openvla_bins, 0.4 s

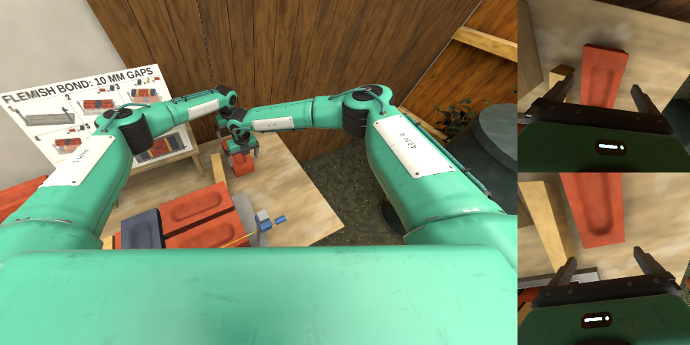R -67 -60 769, -1 55 83, 91 -35 24, 110. L -132 -184 851, 0 55 83, 91 -35 23, 110. Base. Head -1 56. Camera 735, 0 -55 -83

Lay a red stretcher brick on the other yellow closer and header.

128 128 127 128 128 128 255 128 128 127 127 129 128 254 144 139 128 128 128
